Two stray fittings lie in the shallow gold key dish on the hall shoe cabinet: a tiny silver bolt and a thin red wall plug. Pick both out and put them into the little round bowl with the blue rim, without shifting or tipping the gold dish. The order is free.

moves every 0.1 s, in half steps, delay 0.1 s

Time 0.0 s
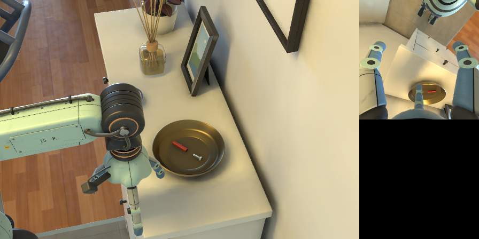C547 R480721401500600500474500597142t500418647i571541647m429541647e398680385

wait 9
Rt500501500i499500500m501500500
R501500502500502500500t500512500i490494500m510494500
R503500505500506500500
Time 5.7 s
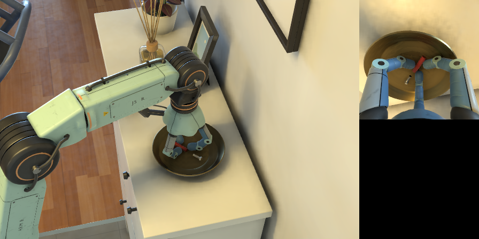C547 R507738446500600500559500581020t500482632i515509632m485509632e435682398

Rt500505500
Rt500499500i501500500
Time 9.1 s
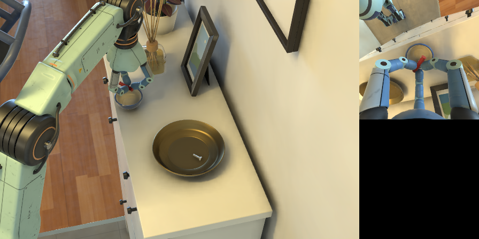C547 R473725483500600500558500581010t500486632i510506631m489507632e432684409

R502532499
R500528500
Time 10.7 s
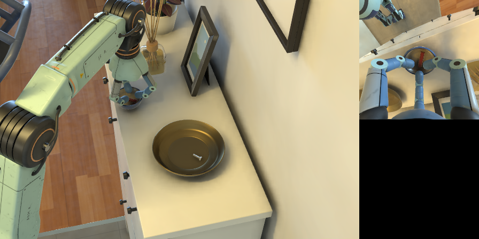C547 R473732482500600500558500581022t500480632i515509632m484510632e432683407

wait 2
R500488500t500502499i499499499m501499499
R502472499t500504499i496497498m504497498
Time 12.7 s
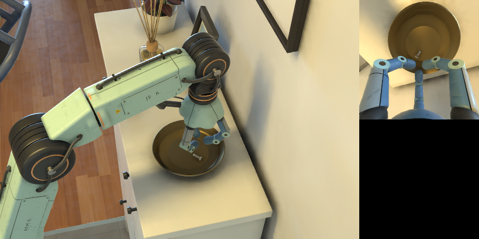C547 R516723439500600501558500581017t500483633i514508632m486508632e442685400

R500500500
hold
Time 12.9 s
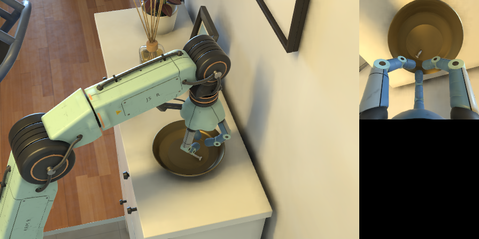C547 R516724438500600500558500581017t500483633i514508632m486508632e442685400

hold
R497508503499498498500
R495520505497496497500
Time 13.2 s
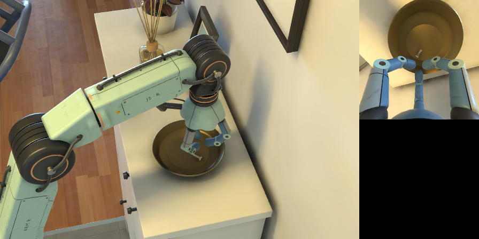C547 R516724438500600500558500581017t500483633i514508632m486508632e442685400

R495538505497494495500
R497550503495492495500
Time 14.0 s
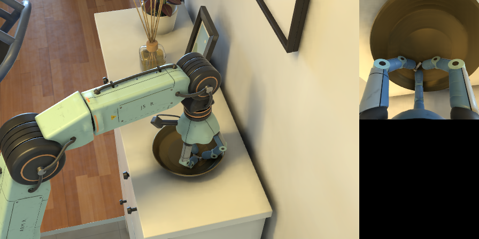C547 R516738439504600497554500584017t500483633i514508632m486508632e438683399

hold
Ri501501501
Rt500505500i497498501m504498500
hold
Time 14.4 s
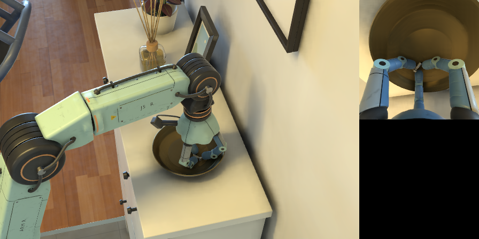C547 R516738439504600497554500584016t500483633i514508632m486508632e438683399

Rt500505500i496498500m504498500
Rt500500499i496497500
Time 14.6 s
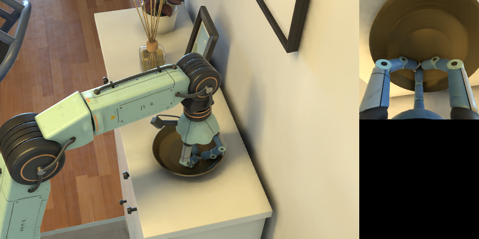C547 R516738439504600497554500584013t500486633i512507632m487507633e438683399

Rt500499500i496497500m499500500
Ri496497500m499500500
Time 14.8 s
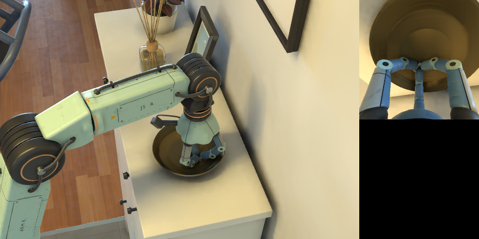C547 R516738439504600497554500584008t500488633i510506632m489506633e438683399

Ri496497500
Ri500499500m501499500
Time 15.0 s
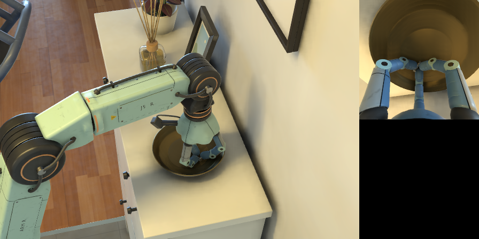C547 R516738439504600497554500584008t500486633i507505632m489507633e438683399

Rt500503499i498498498m504498498
Rt500504498i497498497m505497497
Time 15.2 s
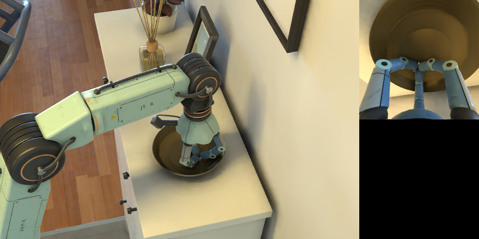C547 R516738439504600497554500584007t500486633i506504633m489507633e438683399

hold
Rt500504498m503497498
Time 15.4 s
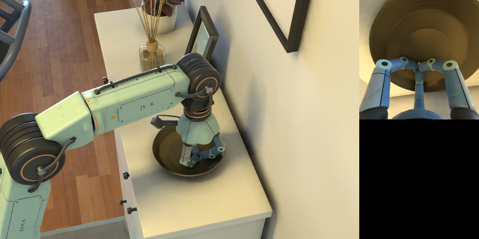C547 R516738439504600497554500584004t500487633i506504632m491506632e438683399

hold
hold
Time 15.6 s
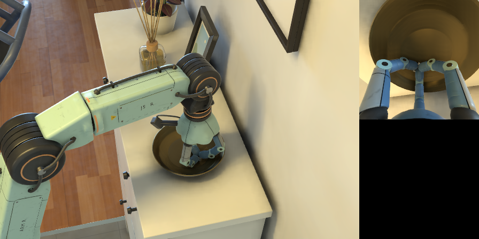C547 R516738439504600497554500584004t500488632i506504632m492506631e438683399

R502494501
R502486501
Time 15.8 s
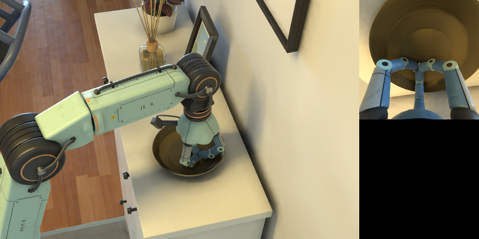C547 R516738439504600497554500584003t500488632i505504632m492506631e438683399

R500476500
R498466501
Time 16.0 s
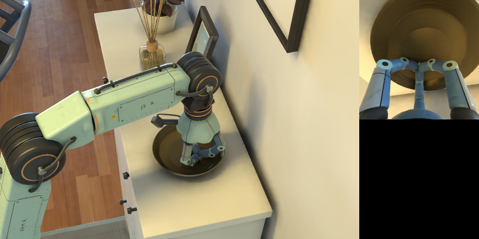C547 R516736439504600497554500584003t500488632i505504632m492505631e438683399

R492448508
R482436520502500501500
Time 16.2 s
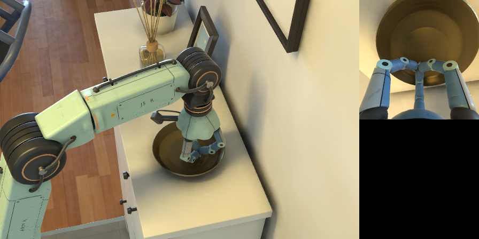C547 R516733439504600497554500584003t500488632i505504632m492505631e438683399

R460450543
R435474566501498502500
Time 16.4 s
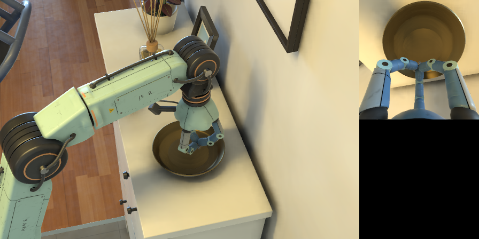C547 R514726441504600497554500584003t500488632i505504632m492505631e439683400

R424490575
R422496577501500502500
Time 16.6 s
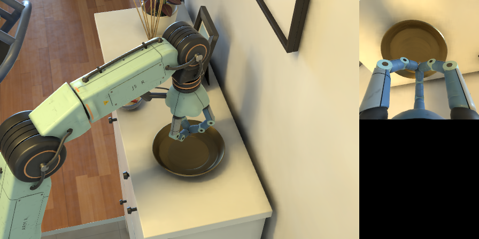C547 R507723448504600498553500585003t500488632i505504632m492505631e437683400

R422500577503500505500
R424502577
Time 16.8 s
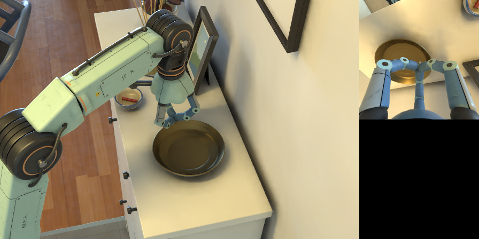C547 R501722454504600498553500585003t500488632i505504632m492505631e435683401

R423502579
R424502577503500503500
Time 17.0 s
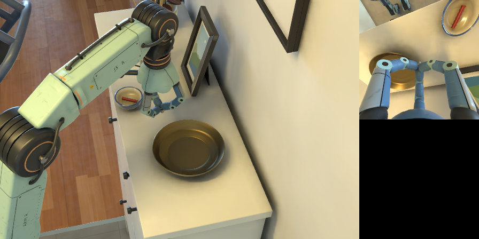C547 R491722465503600498553500585003t500488632i505504632m492505631e434683403

R427504572503500505500
R436506562503500505500
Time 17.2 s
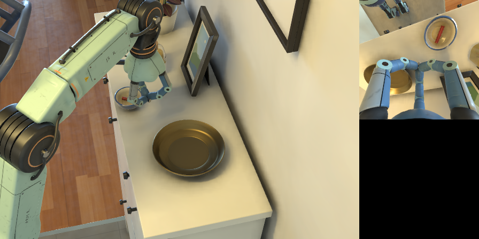C547 R484722471502600498553500585003t500488632i505504632m492505631e433683405

R455512544
R474514526
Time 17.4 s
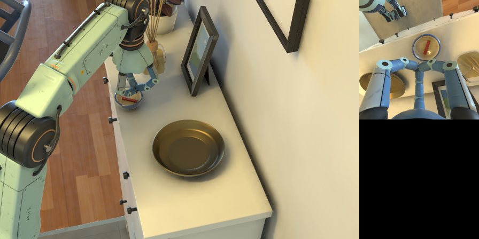C547 R475723480501600499553500585003t500488632i505504632m492505631e433684408

R489510512
hold
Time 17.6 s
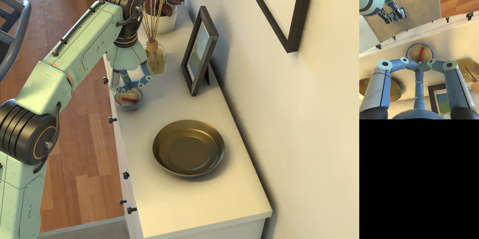C547 R473724483501600499553500585003t500488632i505504632m492505631e432684409

hold
hold
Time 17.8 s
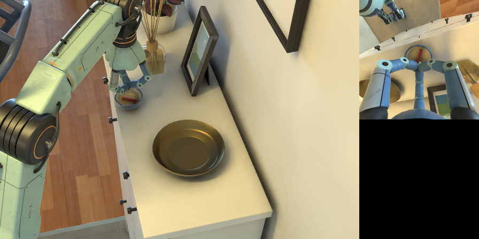C547 R472725483500600500553500585003t500488632i505504632m492505631e432684409

hold
R500506500
R500514500
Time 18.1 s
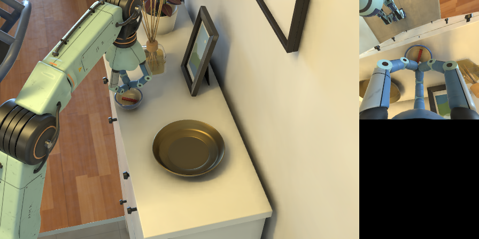C547 R472725483500600500553500585003t500488632i505504632m492505631e432684409

R500526500
R500532500
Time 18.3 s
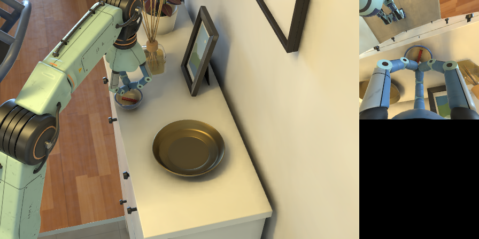C547 R472726483500600500553500585003t500488632i505504632m492505631e432684409

R498528499
R498518499
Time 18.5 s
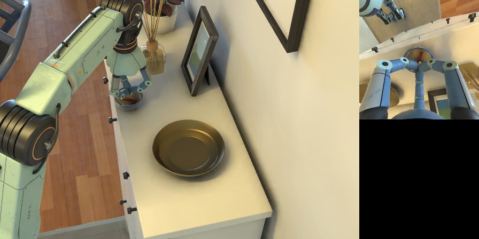C547 R472730483500600500553500585003t500488632i505504632m492505631e432683408

R500510500
hold
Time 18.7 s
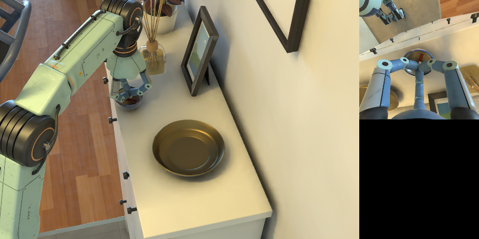C547 R472732483500600500553500585003t500488632i505504632m492505631e432683408

hold
hold
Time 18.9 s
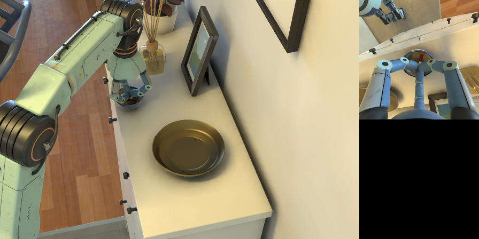C547 R472732483500600500553500585003t500488632i505504632m492505631e432683408

Rt500502498i498498498m501498499
Rt500499499i503500499m497501500
Rt500495500i509504500m493503501
Rt500494501i510505501m492504502
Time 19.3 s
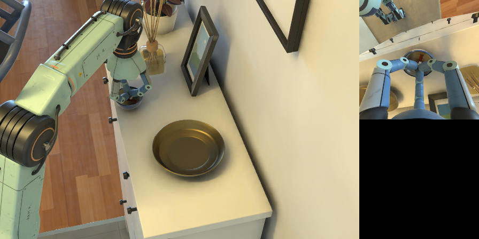C547 R472732483500600500553500585003t500488632i505504632m492505631e432683408

Rt500495501i509504502
Ri504502501
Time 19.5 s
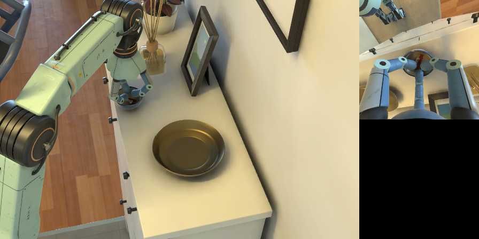C547 R472732483500600500553500585014t500484632i512507632m487508632e432683408

hold
hold
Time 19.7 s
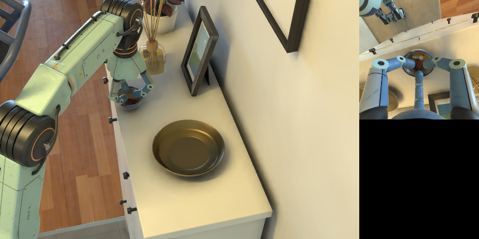C547 R472732483500600500553500585021t500482633i516509633m484509633e432683408

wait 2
R500488500
R500474500
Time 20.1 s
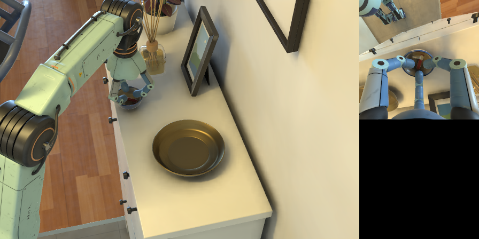C547 R472732483500600500553500585021t500481633i516509633m484509633e432683408

R500452500
R500432500
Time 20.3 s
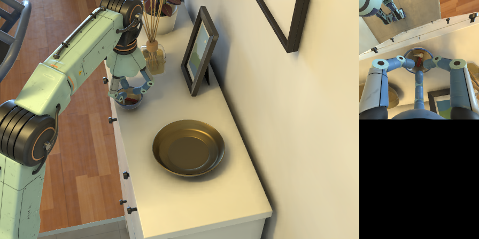C547 R472728483500600500553500585021t500481633i516509633m484509633e432683408

R500424500
R500428500
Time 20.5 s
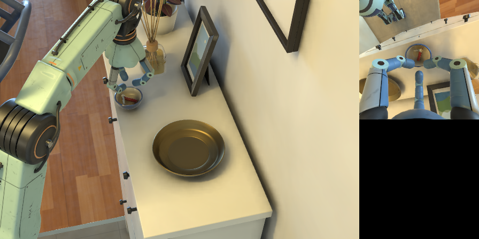C547 R472720483500600500553500585021t500481633i516509633m484509633e433684410

R502446501
R502466501
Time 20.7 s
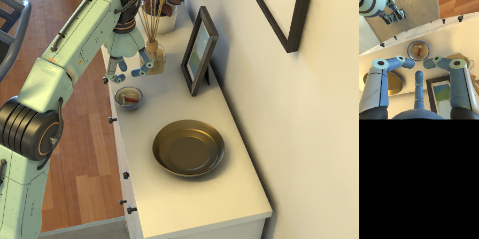C547 R472715483500600500553500585021t500481633i516509633m484509633e434685412

R500484500
hold
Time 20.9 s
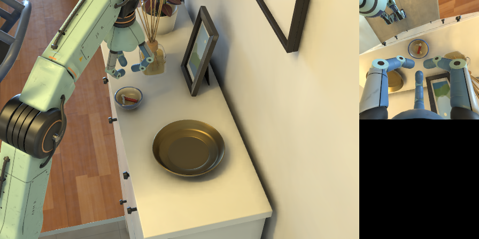C547 R472710483500600500553500585021t500481633i516509633m484509633e434686415

hold
hold
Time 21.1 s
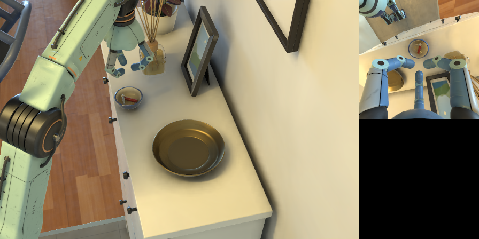C547 R472710483500600500553500585021t500481633i516509633m484509633e435686415

hold
hold
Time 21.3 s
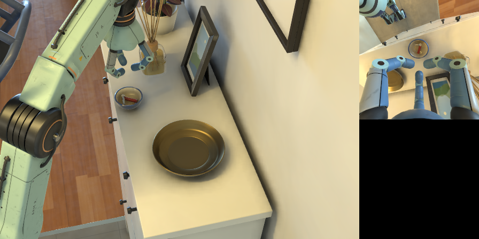C547 R472710483500600500553500585021t500481633i516509633m484509633e435686415

hold
hold
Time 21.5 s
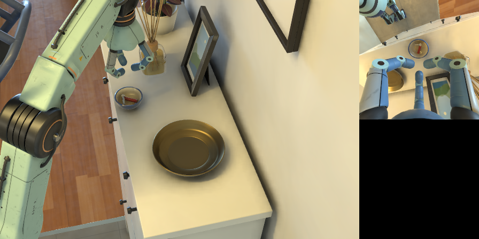C547 R472710483500600500553500585021t500481633i516509633m484509633e435686415

hold
hold
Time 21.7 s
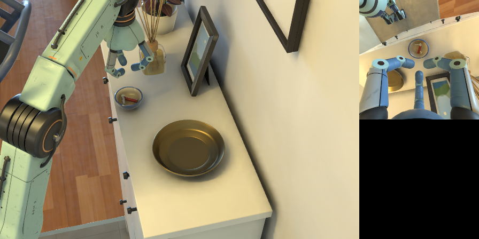C547 R472710483500600500553500585021t500481633i516509633m484509633e435686415

done
